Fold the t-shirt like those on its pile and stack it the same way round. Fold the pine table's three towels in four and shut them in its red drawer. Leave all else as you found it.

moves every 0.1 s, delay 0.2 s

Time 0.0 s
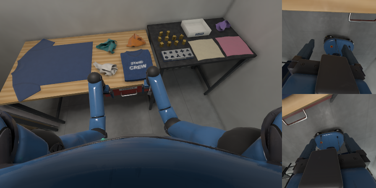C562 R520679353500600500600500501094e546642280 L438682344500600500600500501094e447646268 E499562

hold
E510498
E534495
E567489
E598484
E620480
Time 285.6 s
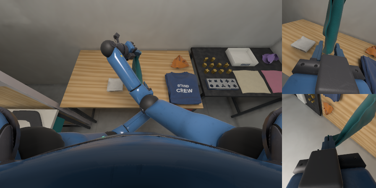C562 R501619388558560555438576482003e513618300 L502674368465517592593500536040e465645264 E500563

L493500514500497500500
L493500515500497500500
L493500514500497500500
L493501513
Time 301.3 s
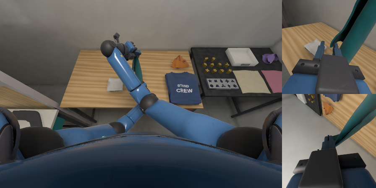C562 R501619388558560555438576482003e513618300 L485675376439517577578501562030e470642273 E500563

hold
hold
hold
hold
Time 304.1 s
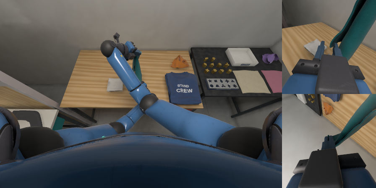C562 R501619388558560555438576482003e513618300 L485675376439517577578501562030e470642273 E500563

hold
hold
hold
hold
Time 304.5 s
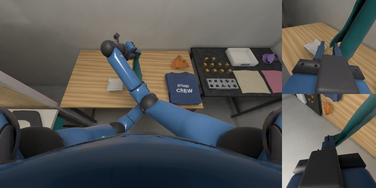C562 R501619388558560555438576482003e513618300 L485675376439517577578501562030e470642273 E500563

hold
L500500500500502500500
L500500500500503500500
L499500501500505499500
L500500502500507499500
L500500501500508500500
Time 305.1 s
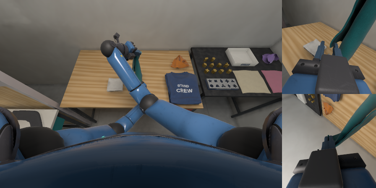C562 R501619388558560555438576482003e513618300 L485675376443518580581500558030e468643271 E500563

L500499502500509500500
L500500503500510500500
L500500505501510500500
L499501506501509500500
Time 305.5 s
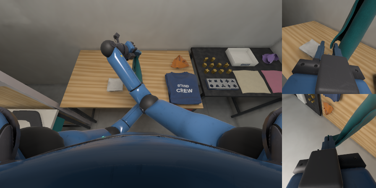C562 R501619388558560555438576482003e513618300 L485676377454518587588500547030e463645266 E500563

L499501506500508500500
L500500506500506500500
L500501504500504500500
hold
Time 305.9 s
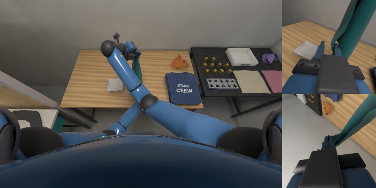C562 R501619388558560555438576482003e514618300 L485676380465518592593500536030e460646264 E500563

hold
L500499500
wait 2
L501499500500500500485
L501498500500500500470
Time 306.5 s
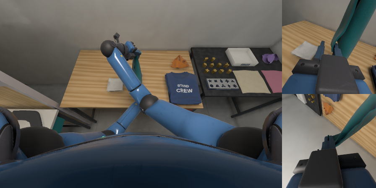C562 R501619388558560555438576482003e513618300 L485676381466518592594500534030e459646263 E500563

L501498500
L501498500
hold
hold
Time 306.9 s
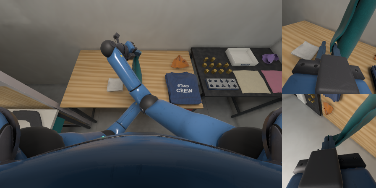C562 R501619388558560555438576482003e513618300 L485676381466518592594500534009e459646264 E500563

hold
hold
hold
L500500500
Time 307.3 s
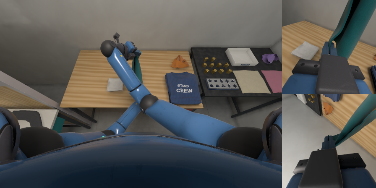C562 R501619388558560555438576482003e513618300 L485675381466518592594500534007e459646264 E500563

hold
hold
hold
hold
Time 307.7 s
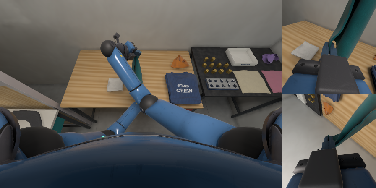C562 R501619388558560555438576482003e513618300 L485675381466518592594500534007e459646264 E500563

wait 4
R503500499500499500500 L499499499499502502500
R505501498500497500500 L498498498498503503500
R508501497499495500500 L496496497497505505500
R511500496498494500500 L495495497496507507500
R513501494498492500500 L494495496494509509500
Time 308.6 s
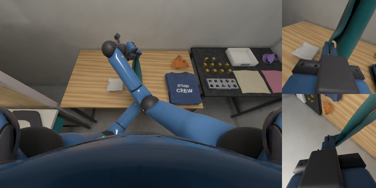C562 R502619388556560557439576479003e516621299 L485675380469519593595504531007e457646261 E500563

R513502494498491500500 L494494495494510510500
R514503494497491500500 L493494495494510510500
R514503494497491500500 L493493495494510511500
R513503494497491500500 L494493496494510511500
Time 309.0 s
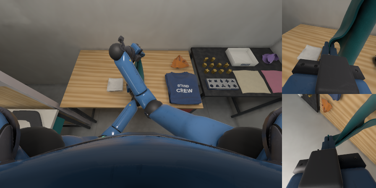C562 R508620385548562562442575469003e522627295 L482673379479523595597519517007e452647255 E500563

R514503495497491500500 L495493496493510511500
R514504495497491500500 L494492496493511511500
R513505494497490500500 L494491496494511510500
R513505494497490500500 L494491496494510510500
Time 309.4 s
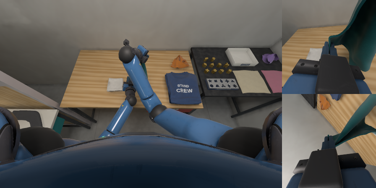C562 R514622383539565565447574458003e528632292 L479670377490531595593536499007e449648249 E500563

R513505494497491500500 L495491495493510511500
R513505494497491500500 L495491495493510511500
R512506494497491500500 L495490496494510511500
R512506494497491500500 L496490497494510511500
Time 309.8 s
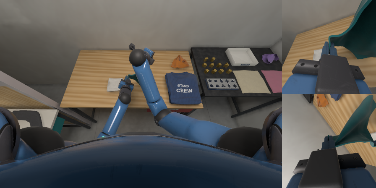C562 R521624380528569567455571446003e535636288 L476665375500540591584550478007e448647246 E500563

R512507494497490500500 L497490497493510511500
R511507494497490500500 L497489497493511511500
R511507494497491500500 L497489496493511510500
R511507493497491500500 L496489496493510510500
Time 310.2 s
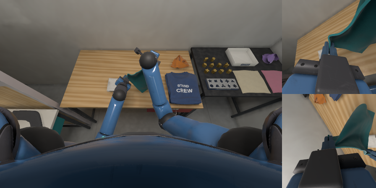C562 R526627377518572567464568437003e540639284 L475660373507550586569560460007e448648247 E500563

R510508493497491500500 L497488496494510511500
R510509494497491500500 L498488496494510511500
R510508494497490500500 L498488496493510510500
R509508494497490500500 L498487497493510510500
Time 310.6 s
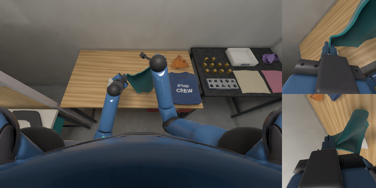C562 R530631375510574566472566430003e546641280 L473656371511558580554564446007e450648251 E500563

R509508494497491500500 L500487497493510511500
R508509493497491500500 L500487497493510511500
R508510493497490501500 L500488496493510510500
R508510493497490500500 L500487496493511510500
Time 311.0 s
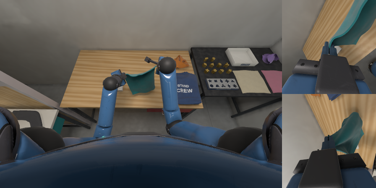C562 R534635372500577564483563424003e550643277 L473650370513568572533565432007e451647259 E500563

R507509494497491500500 L500486497494510510500
R506509494498492500500 L500487497494509509500
R505508495498493500500 L500489498495508508500
R504505496498495500500 L500492498496506506500
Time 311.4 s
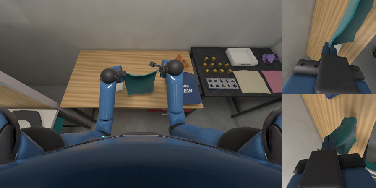C562 R537639369490580560494559420003e553644274 L473645368512577563512562422007e453645269 E500563

R502504497498496500500 L500495498497504504500
L500497499
L500499500499500501500
hold
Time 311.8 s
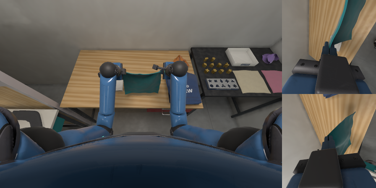C562 R539641368486581557500557418003e554644273 L473641367511581557501558418007e454644273 E500563

hold
hold
hold
hold
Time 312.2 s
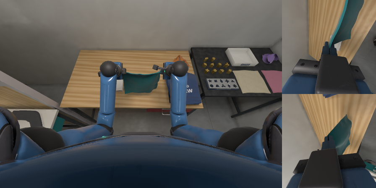C562 R539641368486581557500557418003e554644273 L473641368510582557501557418007e454644274 E500563

hold
hold
hold
hold
